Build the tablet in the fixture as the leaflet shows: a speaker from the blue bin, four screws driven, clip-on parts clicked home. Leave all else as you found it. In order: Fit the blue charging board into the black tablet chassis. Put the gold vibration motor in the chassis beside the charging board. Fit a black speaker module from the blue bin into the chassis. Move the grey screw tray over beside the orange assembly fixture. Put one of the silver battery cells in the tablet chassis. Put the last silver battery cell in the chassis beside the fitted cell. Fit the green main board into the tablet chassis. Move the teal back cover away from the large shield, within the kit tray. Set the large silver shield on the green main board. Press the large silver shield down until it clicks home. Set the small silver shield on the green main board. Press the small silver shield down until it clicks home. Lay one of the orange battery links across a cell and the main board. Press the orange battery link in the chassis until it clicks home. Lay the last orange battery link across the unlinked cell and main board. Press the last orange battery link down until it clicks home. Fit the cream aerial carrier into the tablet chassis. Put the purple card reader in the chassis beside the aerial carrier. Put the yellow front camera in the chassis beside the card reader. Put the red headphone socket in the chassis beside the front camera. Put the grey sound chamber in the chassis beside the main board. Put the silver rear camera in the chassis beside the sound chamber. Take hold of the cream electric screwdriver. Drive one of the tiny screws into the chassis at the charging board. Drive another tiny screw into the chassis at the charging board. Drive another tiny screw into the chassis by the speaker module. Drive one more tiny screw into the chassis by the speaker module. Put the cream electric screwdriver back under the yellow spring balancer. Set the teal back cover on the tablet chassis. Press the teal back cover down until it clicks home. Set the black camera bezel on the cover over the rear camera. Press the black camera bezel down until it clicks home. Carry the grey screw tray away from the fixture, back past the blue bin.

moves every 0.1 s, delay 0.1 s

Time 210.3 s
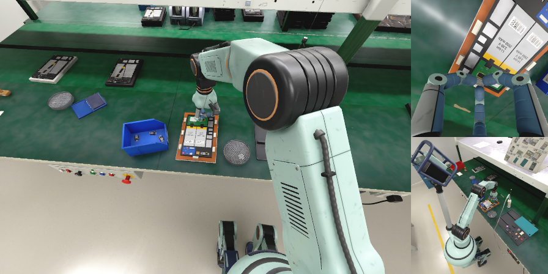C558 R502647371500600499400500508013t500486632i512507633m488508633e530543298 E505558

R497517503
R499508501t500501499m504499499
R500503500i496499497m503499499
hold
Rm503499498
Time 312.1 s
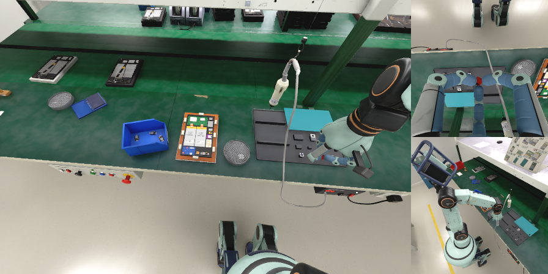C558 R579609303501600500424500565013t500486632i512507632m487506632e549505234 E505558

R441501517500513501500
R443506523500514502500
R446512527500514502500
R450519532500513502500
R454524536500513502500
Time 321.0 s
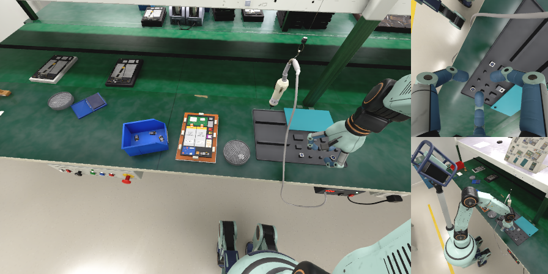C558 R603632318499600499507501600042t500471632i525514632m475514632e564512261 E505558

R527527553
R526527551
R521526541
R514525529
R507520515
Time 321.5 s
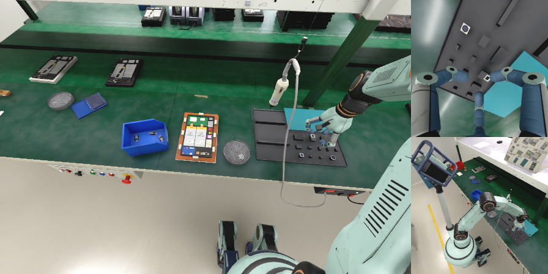C558 R617646342499600499507501600042t500471632i525514632m475514632e578529284 E505558

R503514506
R501507502
hold
R500501500
hold
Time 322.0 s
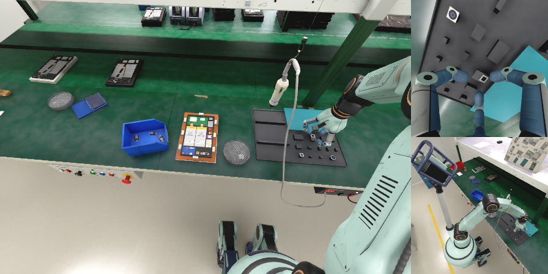C558 R618651345500600500507500600042t500471632i525514632m475514632e580534288 E505558

R500500500
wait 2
R501504501500503500500t500505500i496498500m504498500
R501508502500506500500
R501509501t500502500i499500500m501500500
R500508500t500503499i496498498m504498498
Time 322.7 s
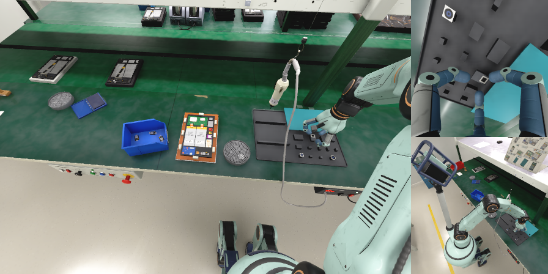C558 R618653345500600500511500599036t500474632i523513632m477513632e581535289 E505558

R500506500t500499500i499499500m501499500
R500504501t500501499i496498499m504498499
R500503500t500499501i501501501m499501501
R500503500t500502500i498499500m502499500
R500502500t500501501i501501501m499501501
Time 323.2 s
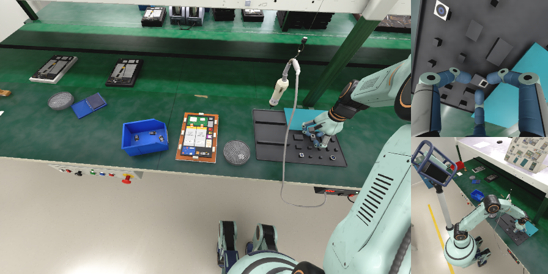C558 R618656345500600500512500599031t500475632i520511632m480511632e582537290 E505558

hold
Rt500505501i497498501m504498501
Rt500505500m504498500
Rt500505500i496497500m504497500
Rt500504500i495497500m504497500
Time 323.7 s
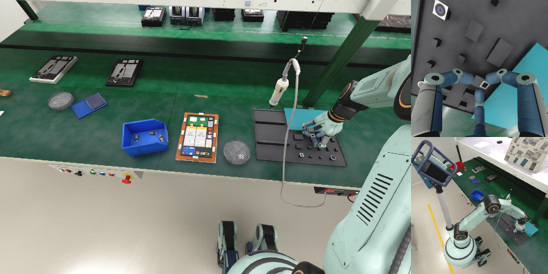C558 R618656345500600500512500599024t500480633i518510633m483510633e582537290 E505558

Rt500500499i498499499m502499499
Rt500501498i495498497m505498497
Ri495498496m505498496
hold
Ri496498497
hold
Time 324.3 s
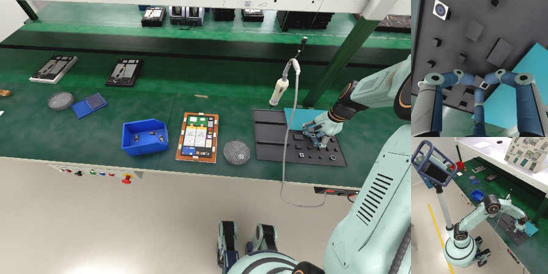C558 R618656345500600500512500599022t500481632i516509632m483509632e582537290 E505558

hold
Ri496499498
R500499500
hold
R500498500
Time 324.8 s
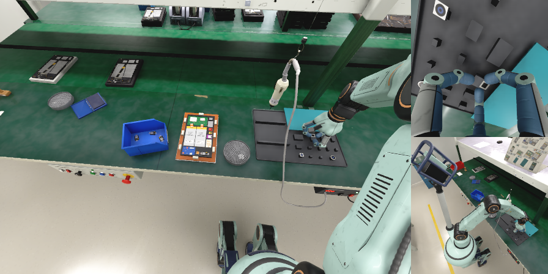C558 R618656345500600500512500599022t500481632i517509632m484509632e582537290 E505558

R500496500
R500495500
R500493500
R500492500
R500490500
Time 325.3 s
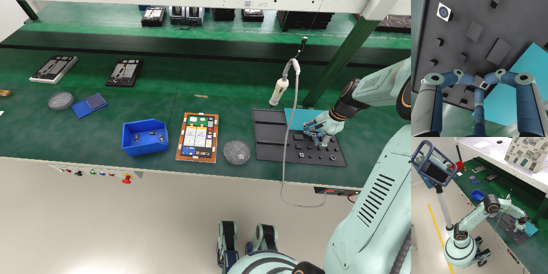C558 R618654345500600500512500599022t500481632i517509632m484509632e581536289 E505558

R500490500
R500493500
hold
hold
hold
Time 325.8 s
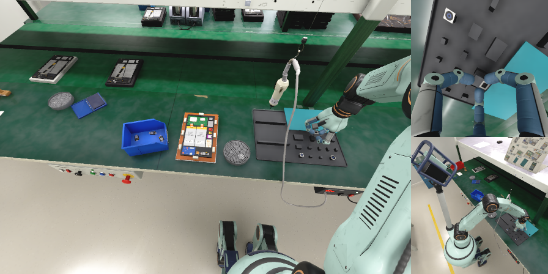C558 R618650345500600500512500599022t500481632i517509632m484509632e580534288 E505558

hold
R497489493
R492479483i495499498
R483477467
R476480454
R472482447
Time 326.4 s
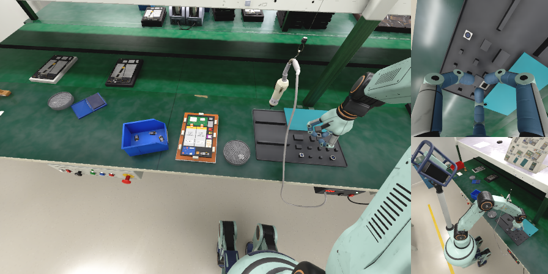C558 R613642335500600501512499599022t500481632i517509632m484509632e576527281 E505558

R471483446
R472483445
R471484445
R467485450
R460485455
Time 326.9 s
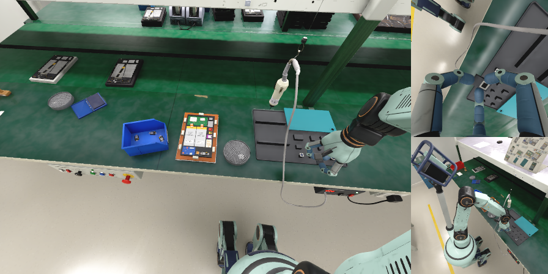C558 R596633307500600501512499599022t500481632i517509632m484509632e562511258 E505558

R451488470
R443492486499499501500m505499497
R438496502
R438499514i495499497
R441502522
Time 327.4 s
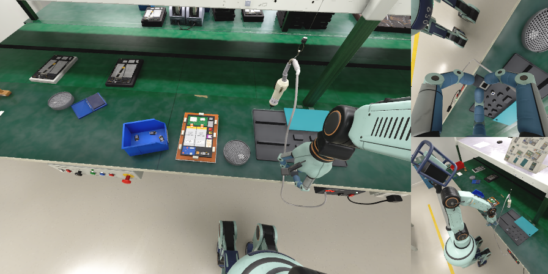C558 R568628298501600501511499599021t500481632i517509632m484509632e552505237 E505558

R443505529
R449508537
R453511544
R459513548
R462514550
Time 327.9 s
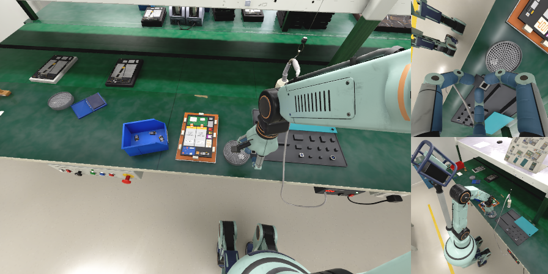C558 R541632317501600500511500599021t500481632i517509632m484509632e552509253 E505558

R463515552
R464515551
R464515552501499501500
R464516552
R464516551
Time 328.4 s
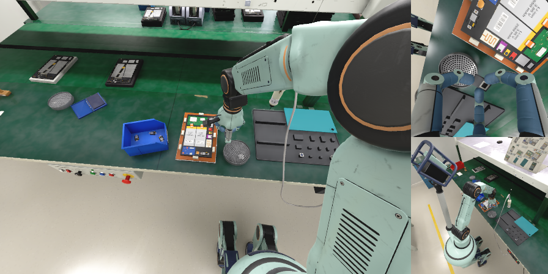C558 R522640345500600499510501599021t500481632i517509632m484509632e543521278 E505558

R465516549
R474521537
R483525524
R491522513
R497515505
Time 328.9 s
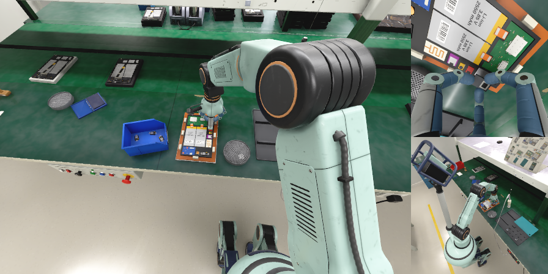C558 R509650365500600499510501599021t500481632i517509632m484509632e534539296 E505558

R500508501
hold
hold
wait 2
R500501500
R500502500500499500500
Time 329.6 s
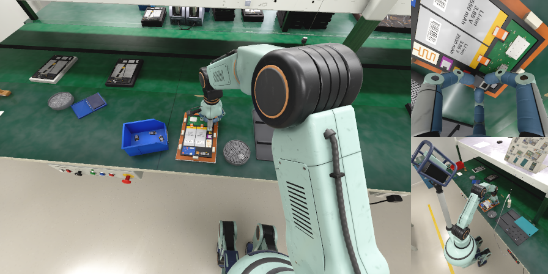C558 R509653365500600500510500599021t500481632i517509632m484509632e533541298 E505558

R500502500
R500502500
R500502500
R500502500
Rt500501500
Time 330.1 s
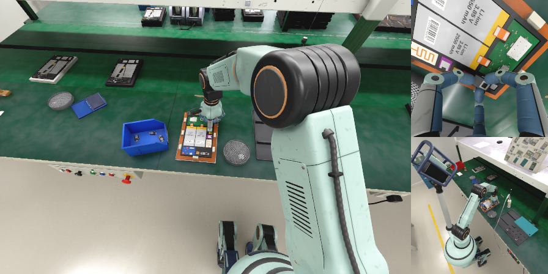C558 R509654365500600500510500600021t500481632i517509632m484509632e533542298 E505558

R500501500m505500498
R500502500
R500503500
hold
hold
